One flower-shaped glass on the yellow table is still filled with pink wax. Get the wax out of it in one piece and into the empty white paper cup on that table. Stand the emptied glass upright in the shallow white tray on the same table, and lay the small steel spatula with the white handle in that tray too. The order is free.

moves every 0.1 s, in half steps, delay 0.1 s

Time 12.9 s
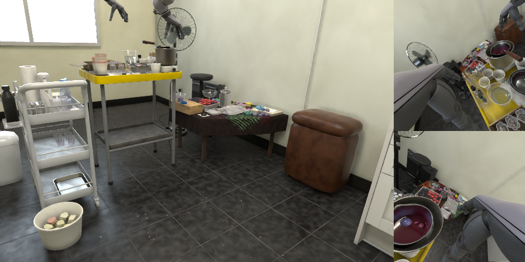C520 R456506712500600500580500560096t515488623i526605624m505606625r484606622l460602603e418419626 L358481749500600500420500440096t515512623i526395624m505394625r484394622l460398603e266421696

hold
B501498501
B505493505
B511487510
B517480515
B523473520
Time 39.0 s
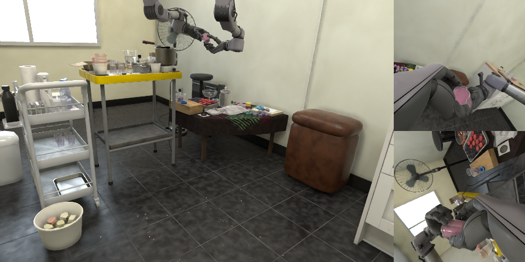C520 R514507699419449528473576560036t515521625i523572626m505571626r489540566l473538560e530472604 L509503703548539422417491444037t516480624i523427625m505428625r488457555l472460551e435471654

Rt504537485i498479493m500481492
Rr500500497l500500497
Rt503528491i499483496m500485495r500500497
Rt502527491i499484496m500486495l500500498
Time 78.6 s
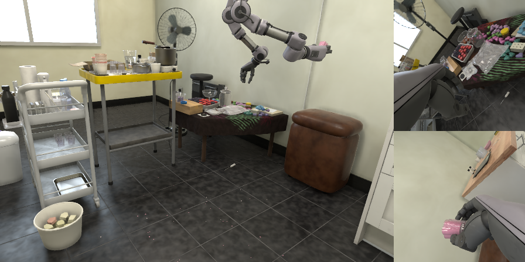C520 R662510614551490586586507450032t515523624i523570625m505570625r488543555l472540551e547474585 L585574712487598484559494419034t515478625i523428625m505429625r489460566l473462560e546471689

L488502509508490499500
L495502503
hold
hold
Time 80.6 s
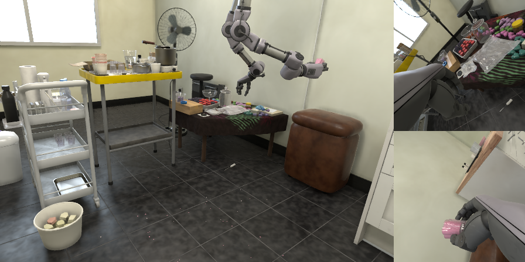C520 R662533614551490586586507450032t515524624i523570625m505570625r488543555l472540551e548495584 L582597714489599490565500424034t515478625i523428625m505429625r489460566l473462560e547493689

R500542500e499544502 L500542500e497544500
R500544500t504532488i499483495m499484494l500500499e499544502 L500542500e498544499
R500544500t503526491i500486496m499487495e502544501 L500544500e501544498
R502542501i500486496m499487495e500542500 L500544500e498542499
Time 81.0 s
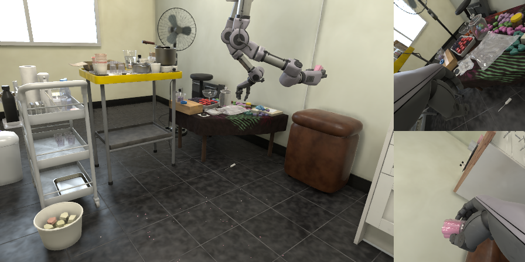C520 R662542614551490586586507450032t516524624i523571625m505570625r488543555l472540551e548504584 L582606714489599490565500424034t515478625i523428625m505429625r489460566l473462560e546502689

R502544501i500486496m499487495e500544500 L500546500e501544498
R500544500e500544500 L500544500e498544499
R500540500e497544500 L500540500e498542499
R500542500e500542500 L500542500e500542500
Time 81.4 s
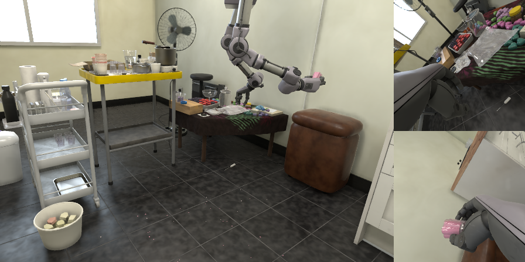C520 R662552614551490586586507450032t516523624i523571625m505570625r488543555l472540550e548516585 L582616714489599490565500424034t515478625i523428625m505429625r489460566l473462560e546513689

R500544500e500544500 L500544500e501544498
R500544500e500544500 L500544500e500544500
R500542500t502527492i500486497m499487496e499544502 L500542500e498544499
R500540500e499542502 L500540500e497542500
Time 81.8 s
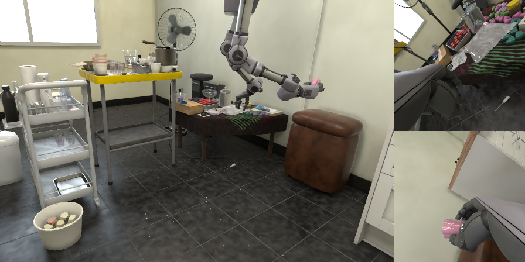C520 R662562614551490586586507450032t516523624i523571625m505570625r488543555l472540550e548525585 L582625714489599490565500424034t515478625i523428625m505429625r489460566l473462560e546522689

R500544500e500544500 L500544500e501544498
R500542500e500542500 L500544500e500542500
R500542500e500542500 L500542500e500542500
R500540500e500542500 L500540500e498542499
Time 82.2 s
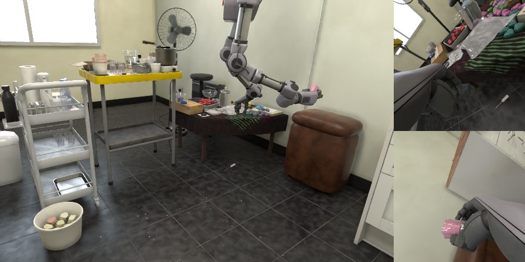C520 R662570614551490586586507450033t515523624i523571625m505571625r488543555l472540550e548534585 L582634714489599490565500424034t515478625i523428625m505429625r489460566l473462560e546531689

R500542500e500542500 L500542500e500542500
R500542500e500542500 L500542500e500542500
R500542500e500542500 L502542501e500542500
R500540500i500486496m499486495l500500501e499542502 L500540500e498542499
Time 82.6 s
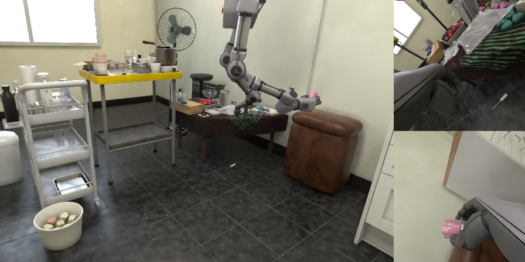C520 R662578614551490586586507450033t515523624i523571625m505571625r488543555l472540550e548540585 L582642714489599490565500424034t515478625i523428625m505429625r489460566l473462560e546538689

R500542500e500544500 L500542500e498542499
R500544500e501544498 L500544500e501544498
R501544498i500487496m499487495e500544500 L500544500e501544498
R501542498t503528491i500487497m499487495e500544500 L500544500e500544500
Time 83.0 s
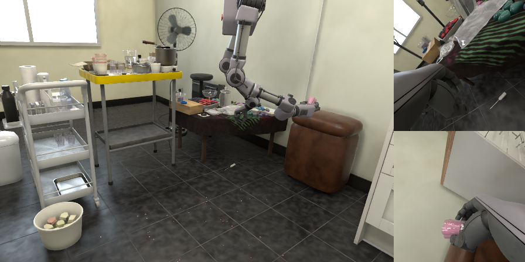C520 R662588614551490586586507450032t515523624i523570625m505570625r488543555l472540551e548552584 L582652714489599490565500424034t515478625i523428625m505429625r489460566l473462560e546549689

R500542500e500544500 L500544500e498544499
R499546502i500487497m499487495e500544500 L500546500e501544498
R500542500i500487496m499487495e499544502 L500542500e498544499
R502542501i500487496m499487495e499544502 L500542500e498544499
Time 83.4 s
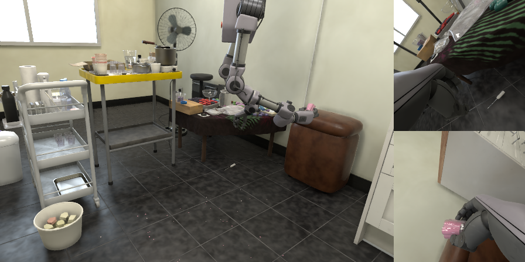C520 R662596614551490586586507450032t515523624i523570625m505570625r488543555l472540551e548558584 L582660714489599490565500424034t515478625i523428625m505429625r489460566l473462560e547556689

R500542500i500487496m499487495e499544502 L500542500e498542499
R500540500i500487497m499487495e499544502 L500540500e498542499
R500534500e495542503 L500534500e493540499
R500530500e493538505 L500530500e492538501
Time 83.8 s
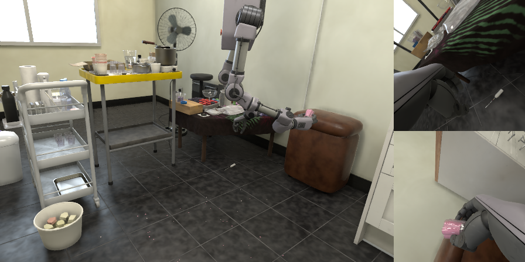C520 R662606614551490586586507450032t515523624i523570625m505570625r488543555l472540551e547570585 L582670714489599490565500424034t515478625i523428625m505429625r489460566l473462560e546567689

R500522500e496528502 L500522500e496528499
R500514500e499516502 L502514501501500498500e498516499
R500508500 L501508498
L501504498
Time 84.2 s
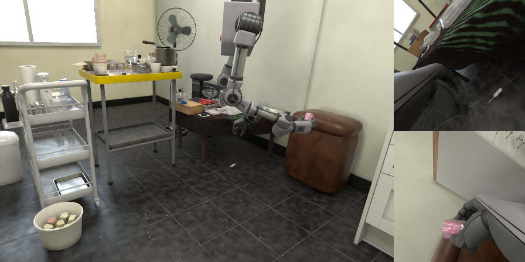C520 R662610614551490586586507450032t515523624i523570625m505570625r488543555l472540551e547574585 L582673714489599491565500424034t515478625i523428625m505429625r489460566l473462560e545571689

L500502500
hold
Ri500487497m499487495
Ri500487497m499487495
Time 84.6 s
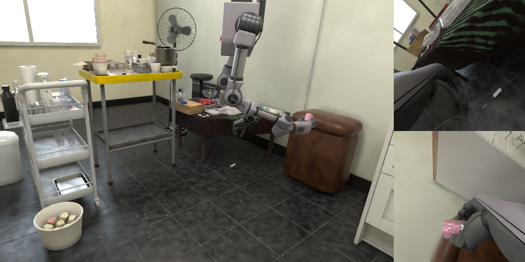C520 R662610614551490586586507450032t515523624i523570625m505570625r488543555l472540551e547574585 L582674714490599491565500424034t515478625i523428625m505429625r489460566l473462560e545571689

R501504498i500487497m499487495 L500504500
R500512500i500487497m499487495e500512500 L500512500e502512501
R500522500i500487497m499487495e499524502 L500522500e500524500
R500532500i500487497m499487495e499534502 L500532500e500534500
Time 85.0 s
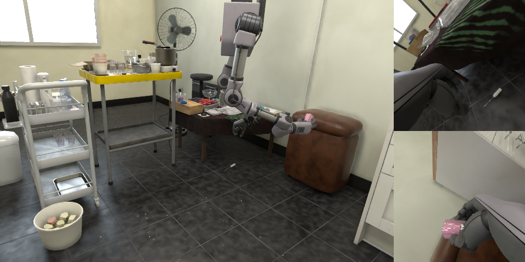C520 R662612614551490586586507450032t515523624i523570625m505570625r488543555l472540551e547576585 L582676714490599491565500424034t515478625i523428625m505429625r489460566l473462560e545573689

R500540500i500487496m499487495e501538498 L500540500e503540500
R500550500i500487496m499487495e505542497 L501550498e508544499
R500552500i500487497m499487495e505544497 L501552498e508546499
R500546500i500487497m499487495e504544498 L500548500e503544500
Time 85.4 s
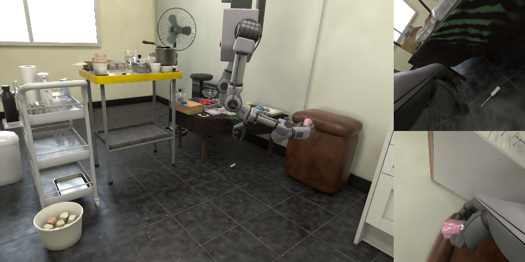C520 R662619614551490585586507450032t515523624i523570625m505570625r488543555l472540551e547582585 L582683714490599491565500424034t515478625i523428625m505429625r489460566l473462560e546579689

R500542500i500487497m499487495e500544500 L499544502e500544500
R500542500i500487497m499487495e500542500 L499540502e500542500
R500544500i500487497m499487495e503542500 L500544500e502544501
R502540501i500487497m499487495e500542500 L500540500e500542500
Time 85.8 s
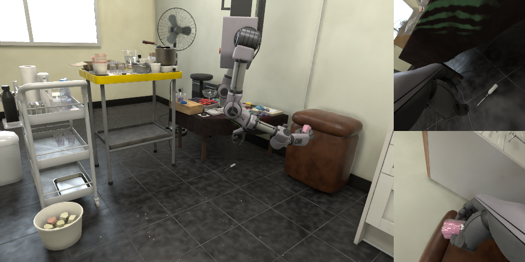C520 R662629614551490586586507450032t515523624i523570625m505570625r488543555l472540551e548591584 L582693714490599491565500424034t515478625i523428625m505429625r489460566l473462560e546589689

R502542501i500487497m499487495e500542500 L501542498e500542500
R500542500i500487497m499487495e500542500 L500542500e500542500
R500540500i500487497m499487495e497542500 L500540500e500542500
R500542500i500487497m499487495e500544500 L500542500e500544500
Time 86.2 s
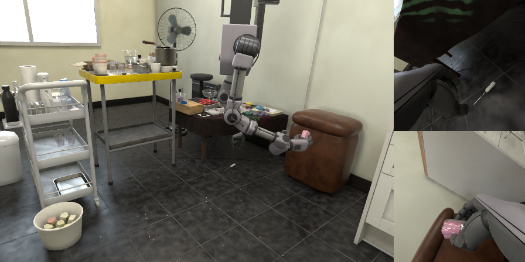C520 R662638614551490586586507450033t515523624i523570625m505570625r488543555l472540551e548600584 L582702714490599491565500424034t515478625i523428625m505429625r489460566l473462560e546597689

R500542500i500487497m499487495e500544500 L500544500e500544500
R500544500i500487496m499487495e500544500 L500546500e502544501
R500542500i500487496m499487495e500542500 L500542500e500542500
R500542500i500487497m499487495e500542500 L500542500e500542500
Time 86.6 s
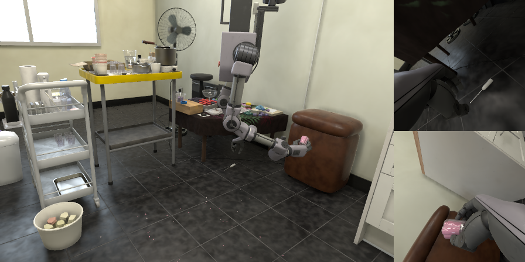C520 R662648614551490586586507450032t515523624i523570625m505570625r488543555l472540551e548611585 L582712714490599491565500424034t515478625i523428625m505429625r489460566l473462560e546608689

R500542500i500487497m499487495e500544500 L500540500e500542500
R500540500i500487497m499487495e500542500 L500540500e500542500
R500542500i500487497m499487495e500542500 L500542500e500542500
R500542500i500487497m499487495e500542500 L500542500e500542500
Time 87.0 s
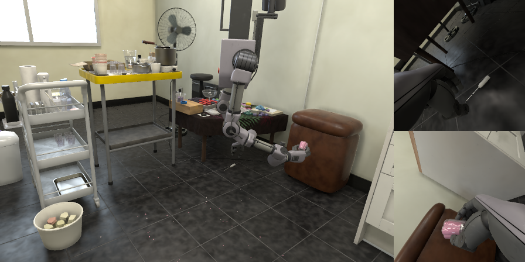C520 R662655614551490586586507450032t515523624i523570625m505570624r488543555l472540551e548618585 L582719714490599491565500424034t515478625i523428625m505429625r489460566l473462560e546615689

R500540500i500487497m499487495e499544502 L500540500e500542500
R501532498i500487497m499487495e495542503 L500534500e494540501
R500524500i500487497m499487495e492536507 L500524500e492534501
R500512500i500487497m499487495e495520503 L500512500e494520501
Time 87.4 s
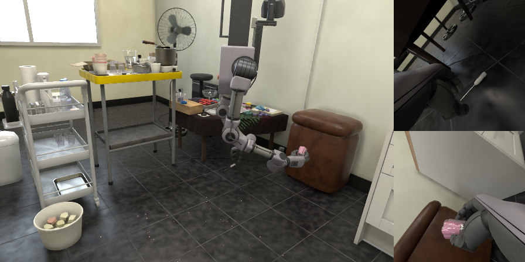C520 R662664614551490586586507450033t515523624i523570625m505570624r488543555l472540551e547628585 L582728714490599491565500424034t515478625i523428625m505429625r489460566l473462560e545625689

Ri500487497m499487495 L500504500
Ri500487497m499487495
Ri500487497m499487495
Ri500487496m499487495
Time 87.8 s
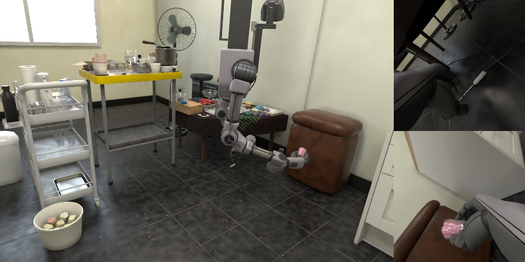C520 R662665614551490586586507450033t515523624i523570625m505570624r488543555l472540551e547629585 L582729714490599491565500424034t515478625i523428625m505429625r489460566l473462560e545626689

R500502500i500487496m499487495 Lt500499500
Ri500487497m499487495 L498504506t500496500i500504500m500503500
Ri500487497m499487495 L498510516501498498500t500493499i500503500m500502500l500500499
Ri500487497m499487495 L495520532504494495500t501480495i499509498m500508498r500500497l500500498
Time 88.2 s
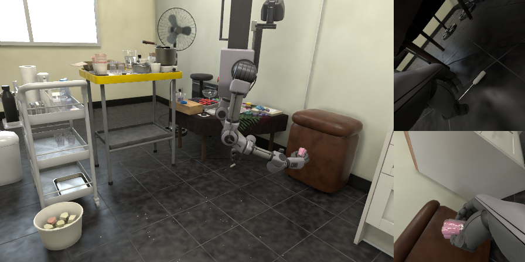C520 R662665614551490586586507450032t515523624i523570625m505570624r488543555l472540551e547629585 L582729715490599491565500424031t515476625i523430625m505430625r489460566l473462560e545626690

Ri500487497m499487495 L495532549508492493500t500499500i500501500m500501500r500501500l500500499
Ri500487497m499487495 L492540562508490493500t500504501m500500501r500500501l500500501
Ri500487497m499487495 L490544568509490492500l500500501
Ri500487497m499487495 L490546561508492493500
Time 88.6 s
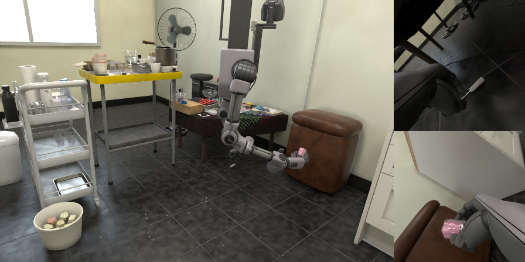C520 R662665614551490586586507450033t515523624i523570625m505570624r488543555l472540551e547629585 L581736726495600495570500429024t515471624i522433625m505432625r489460566l473462559e551627696

Ri500487497m499487495 L491544547507494495500t500502500
Ri500487497m499487495 L496538528504496495500
Ri500487497m499487495 L499536514
Ri500487497m499487495 L501532506
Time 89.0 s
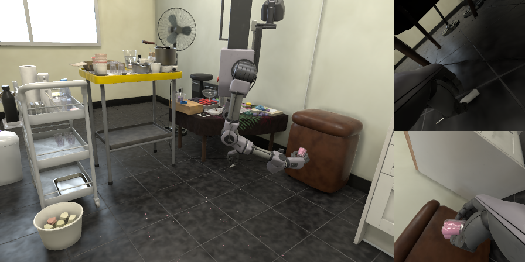C520 R662665614551490586586507450033t515523624i523570625m505570624r488543555l472540551e547629585 L580744734499600499573500431027t515474624i522432625m505432626r489460567l473462559e559628698

Ri500487497m499487495 L500526503
Ri500487497m499487495 L500520500
Ri500487496m499487495 L500514500
Rt504528491i500487496m499487495 L501510498
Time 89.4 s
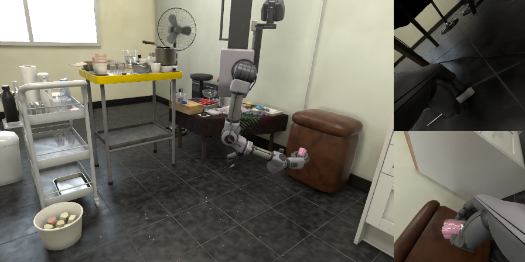C520 R662665614551490585586507450033t515523624i523570625m505570624r488543555l472540551e547629585 L580750735499600499573500431027t515474624i522432625m505432625r489460567l473462559e571629696

Ri500487497m499487496 L500510497
Ri500487497m499487495 Lm500501500r500500499
Ri500487497m499487495 L499510494t502491499i500502500m500503499r500500498l500500499
Ri500487497m499487495 Lt503483497i500505499m500507498r500500497l500500497
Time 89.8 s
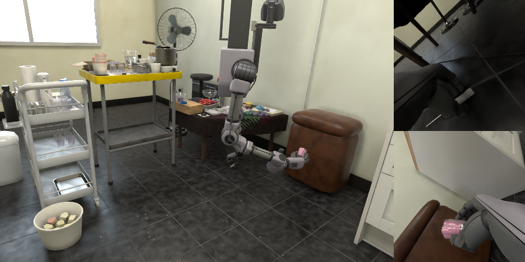C520 R662665614551490586586507450033t515523624i523571625m505570625r488543555l472540551e547629585 L579750736499600499573500431028t514476624i522434624m505433625r489460566l473462559e572629696

Ri500487497m499487495 Lt504475493i499509498m500510496r500500497
Ri500487497m499487495 L502500497500500500500t504474493r500500497
Ri500487497m499487495 Lr500500497l500500498
Ri500487497m499487495 Lt501485495i499510497m500508497r500500497l500500498
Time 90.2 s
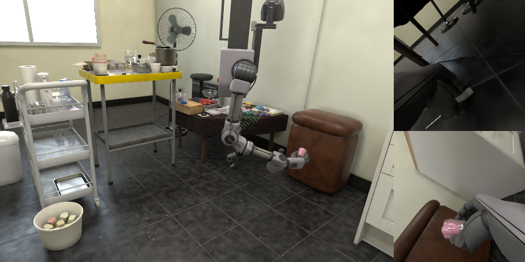C520 R662665614551490586586507450033t515523624i523571625m505570624r488543555l472540551e547629585 L579750736500600498573499432013t515466622i522436624m505440622r489460563l473462557e570629697

Ri500487497m499487496 Lt501485495i499511497m500509497r500500497l500500498
Ri500487497m499487496 Lr500499497l500500498
Ri500487497m499487495 Lt500491498i499507499m500506499r500499497l500499498
Ri500487497m499487495 Lt501488496i499507498m500506498r500499497l500499498
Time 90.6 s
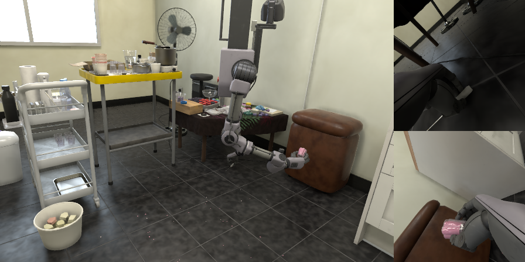C520 R662665614551490586586507450033t515523624i523571625m505571625r488543555l472540551e547629585 L580750736500600499573499432012t515466622i522437624m505441622r488459559l473462554e571629697

Ri500487497m499487495 Lt501486496i499508498r500499498l500499498
Ri500487497m499487495 L501502496t501484495i499509498m500508498l500499498
Ri500487497m499487495 Lr500499499
Ri500487497m499487495 Lm500508497r500499499l500499499
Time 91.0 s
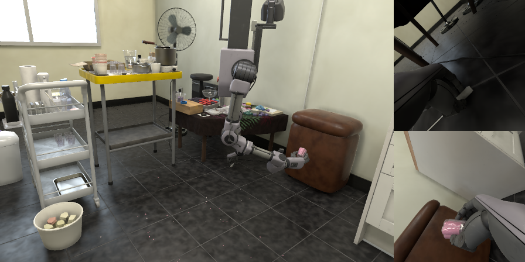C520 R662665614551490586586507450033t515523624i523571625m505570625r488543555l472540551e547629585 L580750736500600499573499432012t515467623i522438625m505442623r488458556l473461551e571629697

Ri500487497m499487495 Lt500486495i499508497m500506497r500499500
Ri500487497m499487495
Ri500487497m499487495
Ri500487497m499487495 L501500496
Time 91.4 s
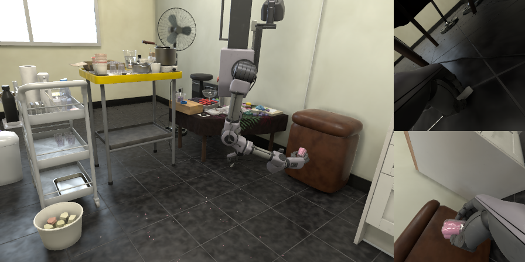C520 R662665614551490586586507450033t515523624i523571625m505570624r488543555l472540551e547629585 L579750736500600499573499432012t515467623i522438625m505442623r488457556l472460551e571629697

Ri500487497m499487495 L501492496
Ri500487496m499487495 L501480493
Ri500487497m499487496 L499470492t501489497i500505499m500506498l500500501
Ri500487497m499487496 L498460483499502502500t501495499i500502500m500503499r500501501
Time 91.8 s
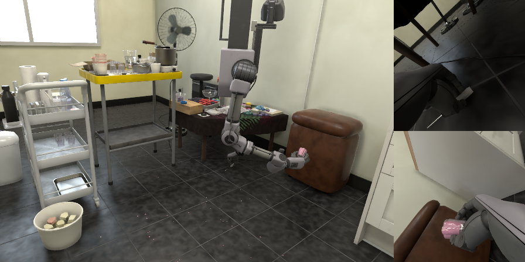C520 R662665614551490586586507450033t515523624i523571625m505570624r488543555l472540551e547629585 L580748735500600498573499432012t513467623i522439624m505441623r488457556l472460551e565629697

R499502502i500487497m499487495 L502448468499504502500t500498500i500501500r500501503l500501503
Ri500487497m499487495 L503442447498508503500
Ri500487497m499486495 L505446428495512506500t500495499i500502500m500503499r500501504l500501503
Ri500487497m499487495 L509452421494514508500
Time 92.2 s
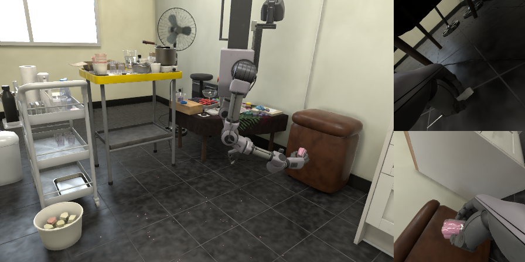C520 R662665615551490586586507450033t515523624i523571625m505571625r488543555l472540551e547629585 L580738729498600498571500430014t513469624i522438625m505441624r488458558l473461553e550627696

Ri500487497m499487495 L508462428494514508500t501494499
Ri500487497m499487495 L507470442495512506500m500504499l500500501
Ri500487497m499487495 L503480464498508503500i500502499
Ri500487497m499487495 L502488481499504502500
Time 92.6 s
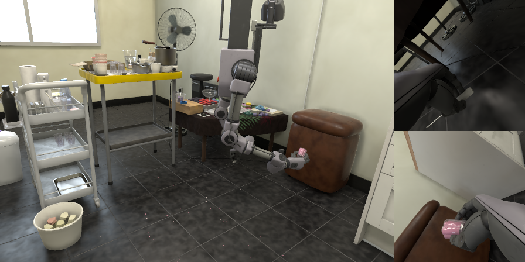C520 R662665614551490586586507450033t515523624i523571625m505570625r488543555l472540551e547629585 L581729714493600494564500423014t514468624i522438625m505441624r488459561l473461555e543625688

Ri500487497m499487495 L501494493499502502500
Ri500487497m499487495 L502498497
Ri500487497m499487495
Rt503528491i500487497m499487495
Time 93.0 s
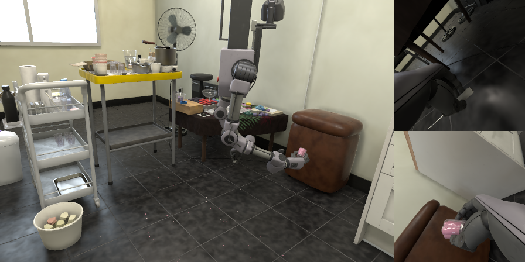C520 R662665614551490586586507450033t515523624i523571625m505570625r488543555l472540551e547629585 L581727712491599494562500422013t514468624i522438625m505442624r488459561l473461556e542625686

Ri500487497m499487495
Ri500487497m499487495
Ri500487497m499487495 L500504497500504500500
Ri500487497m499487495 L503508492500514497500
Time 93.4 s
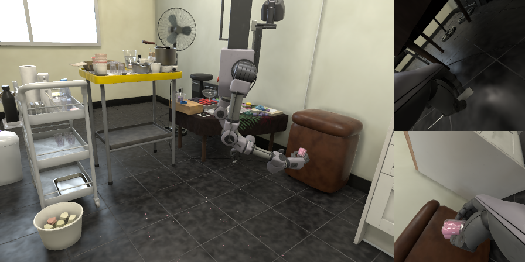C520 R662665614551490586586507450032t515523624i523571625m505571625r488543555l472540551e547629585 L581728712491599493562500422013t514468624i522438625m505442624r488459561l473461556e542625686

Ri500487497m499487495 L510512485500524497500
Ri500487497m499487495 L513516480501532496500
Ri500487497m499487495 L516520477501538496500
Ri500487496m499487495 L516522477501540496500
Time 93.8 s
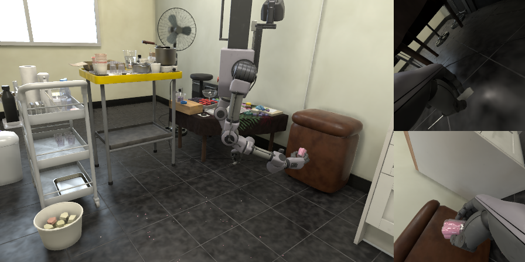C520 R662665614551490586586507450032t515523624i523571625m505571625r488543555l472540551e547629585 L583730709492600495550499413013t514468624i522438625m505442624r488459561l473461556e542625683

Ri500487496m499487495 L514522478501540496500
Ri500487497m499487495 L514522478501540496500
Ri500487497m499487495 L514520478499540494500
Ri500487497m499487495 L516522477499540494500
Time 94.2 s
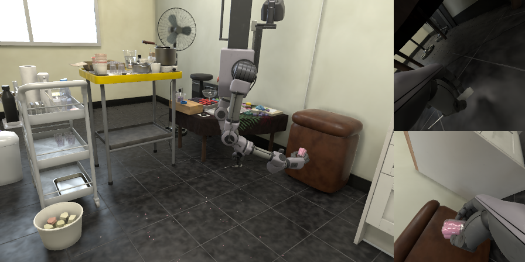C520 R662665614551490586586507450032t515523624i523570625m505570624r488543555l472540551e547629585 L586734705493600498523499403013t514468624i522438625m505442624r488459561l473461556e543625680

Ri500487497m499487496 L513522477501540496500
Ri500487497m499487496 L514522478501540496500
Ri500487497m499487495 L516522480499540494500
Ri500487497m499486495 L516528480499540494500
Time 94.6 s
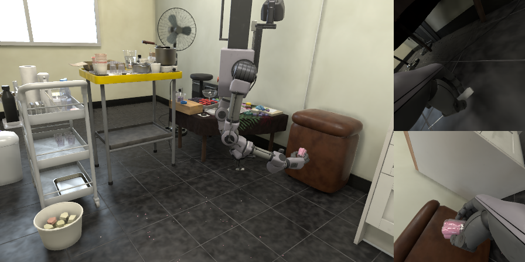C520 R662665614551490586586507450033t515523624i523571625m505571625r488543555l472540551e547629585 L589739700496600500494499400013t514468624i522438625m505442624r488459561l473461556e544625678

Ri500487497m499486495 L514532483499532494500
Ri500487497m499487495 L507538491500518497500
Ri500487497m499487495 L502536497
Ri500487497m499487495 L501526498
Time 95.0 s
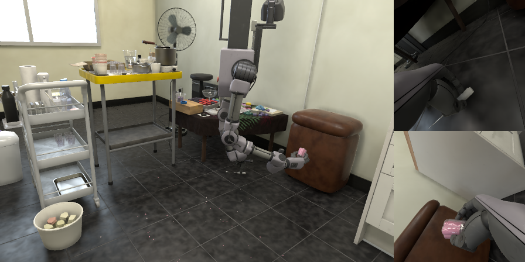C520 R662665614551490586586507450033t515523624i523571625m505571625r488543555l472540551e547629585 L592746696499600500472500404013t514468624i522438625m505442624r488459561l473461556e549627680

Ri500487497m499487495 L500514500
Ri500487497m499487495 L499506502500500500500
Ri500487497m499487495
Ri500487497m499487495
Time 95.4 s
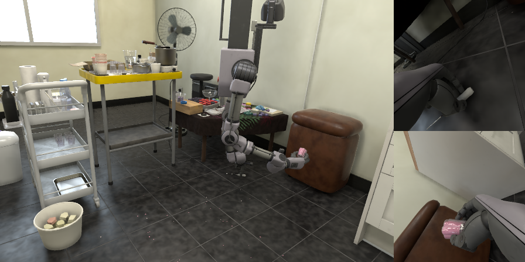C520 R662665614551490586586507450033t515523624i523571625m505571625r488543555l472540551e547629585 L592749696499600500472500404013t514468624i522439625m505442624r488459561l473461556e555628680

Ri500487497m499487495
Ri500487497m499487495 Lt500496499i500501500m500502499
Ri500487497m499487495 Lt500499500i500501500m500501500
Ri500487497m499487495 Lt500501500i500499500m500499500
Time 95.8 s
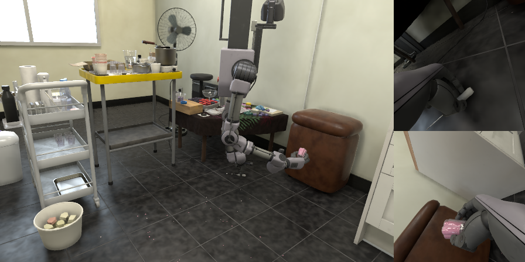C520 R662665614551490586586507450033t515523624i523571625m505571625r488543555l472540551e547629585 L592749696499600500472500404014t514468624i522438625m505442624r488459561l473461556e555628680

Rt504528491i500487497m499487495
Ri500487497m499487495 Lt500501500i500498500m500498500
Ri500487497m499487495 Lt500501500i500498500m500498500
Ri500487497m499487496 Lt500505500i500495500m500495500
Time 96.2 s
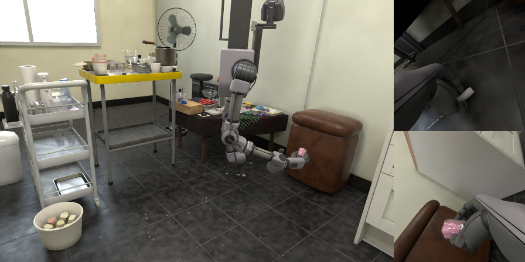C520 R662665614551490586586507450033t515523624i523571625m505571624r488543555l472540551e547629585 L592749696499600500472500404017t514470624i522437625m505440624r488459561l473461556e555628680

Ri500487497m499487496 Lt500506500i500497500
Ri500487497m499487496 Lt500504500m500495500r500500501l500500501
Ri500487497m499486495 Lt500501500i500499500m500496501r500501503l500501502
Ri500487497m499486495 L501496498t501499500r500501504l500501503
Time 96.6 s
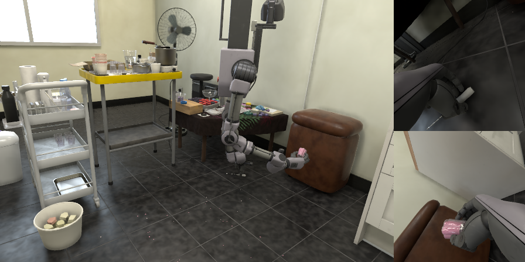C520 R662665614551490586586507450033t515523624i523571625m505571625r488543555l472540551e547629585 L592749696499600500472500404026t514475624i522434625m505435624r489459562l473461556e555628680

Ri500487497m499486495 L501484498i500499500m500498501
Ri500487497m499486495 L503468500500502500500r500500502l500500502
Ri500487497m499486495 L504456501499504502500
Ri500487497m499486495 L517456501495512503500
